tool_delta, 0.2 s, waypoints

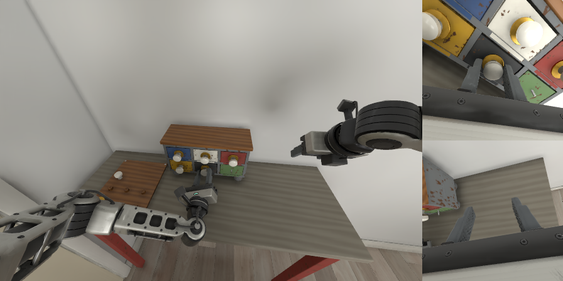R 282 291 306, 7 83 56, 99 0 -11, 62. L -27 449 366, 12 0 99, 90 -42 -10, 35. Base. Camera 527, 0 62 79, 100 0 0

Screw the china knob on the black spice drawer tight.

L500500500500500487491 B500500500
